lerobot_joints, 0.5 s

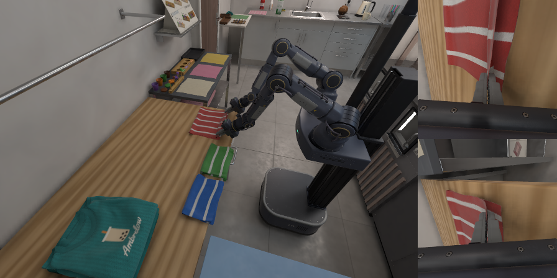R joints -7 65 -4 97 28 -33 -122, 630 -122 842, 74 0 -67, -67 0 -74, 2. L joints -11 65 -10 98 24 -32 66, 628 125 843, 74 0 -67, -67 0 -74, 2. Torso joints 579. Base. Camera 435 988 1650, 20 -69 -69, -96 -28 0
{"right_j1.pos": -7.2, "right_j2.pos": 65.3, "right_j3.pos": -4.3, "right_j4.pos": 96.9, "right_j5.pos": 27.6, "right_j6.pos": -33.2, "right_j7.pos": -122.0, "right_grip.pos": 2, "left_j1.pos": -11.4, "left_j2.pos": 65.5, "left_j3.pos": -10.2, "left_j4.pos": 97.6, "left_j5.pos": 23.6, "left_j6.pos": -31.5, "left_j7.pos": 66.1, "left_grip.pos": 2, "t1.pos": 578.6, "forward.pos": 0.0, "left.pos": 0.0, "turn_left.pos": 0.0}

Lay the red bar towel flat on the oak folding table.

{"right_j1.pos": -7.2, "right_j2.pos": 64.3, "right_j3.pos": -3.9, "right_j4.pos": 97.9, "right_j5.pos": 28.1, "right_j6.pos": -33.4, "right_j7.pos": -122.7, "right_grip.pos": 18, "left_j1.pos": -12.6, "left_j2.pos": 64.9, "left_j3.pos": -11.6, "left_j4.pos": 97.7, "left_j5.pos": 23.5, "left_j6.pos": -30.5, "left_j7.pos": 67.2, "left_grip.pos": 19, "t1.pos": 579.9, "forward.pos": 0.0, "left.pos": 0.0, "turn_left.pos": 0.0}
